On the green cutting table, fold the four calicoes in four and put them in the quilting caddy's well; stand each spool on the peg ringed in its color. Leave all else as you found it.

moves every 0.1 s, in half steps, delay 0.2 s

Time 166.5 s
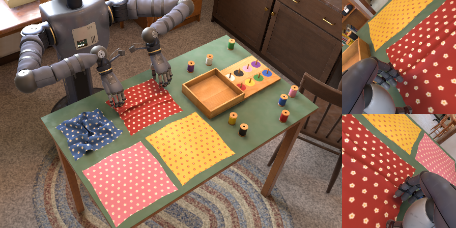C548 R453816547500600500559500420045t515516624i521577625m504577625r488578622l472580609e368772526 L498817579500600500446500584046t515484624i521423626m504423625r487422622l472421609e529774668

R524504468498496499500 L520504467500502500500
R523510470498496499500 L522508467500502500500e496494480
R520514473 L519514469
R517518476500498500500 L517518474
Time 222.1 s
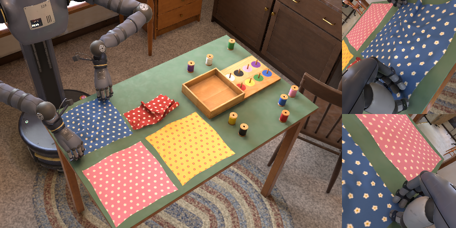C548 R417823478500600499583500444012t515534625i521562626m504560626r487560622l472562610e327771523 L433822558499600500479500598016t514470625i521440625m504439625r487439621l472437609e479771644

R493464521500504500500t500501500 L532464469t501496499
R488468528502504501500 L538470458500496500500
R488472534502504501500 L540476450500496500500
R485478537502504501500 L539484448500494500500e496480480
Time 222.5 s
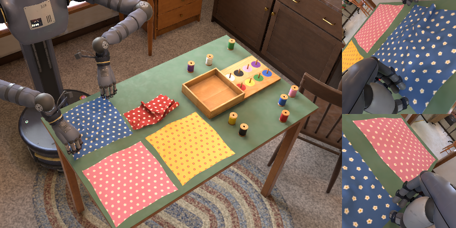C548 R416815482500600499580499440012t515533624i521561626m504560626r487560622l472562610e323768522 L438815553500600500476500597013t515467624i521440625m504439625r487439621l472437609e479767643

R484482541500504500500 L540488446e495478477
R483490545500504500500 L538492443500496500500
R483496545502504501500 L539496442500496500500
R483500545502504501500e461490497 L537500441500494500500
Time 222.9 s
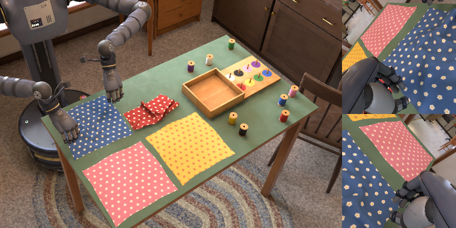C548 R412810490500600499579500438012t515534625i521561626m504560626r487560622l472562610e316765520 L446811544500600500473500596012t515467624i521440625m504439625r487439621l472437609e478764637

R484504545502504501500e463488498 L537504441
R483508545501506503500 L535508440498496499500
R483514545 L533512440498494499500
R483520545502504501500 L532518439500494500500
